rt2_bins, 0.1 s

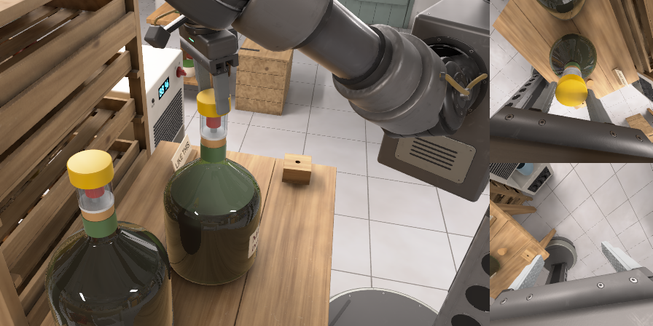R 513 -317 384, 0 0 -100, 0 -100 0, 110. L 365 355 365, -5 -11 -99, 92 -39 -1, 55. Base. Camera -75 864 715, 48 -66 -58, -79 -61 5

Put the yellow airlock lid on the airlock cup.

0 128 128 128 128 128 128 0 128 128 128 128 127 128 102 128 128 128
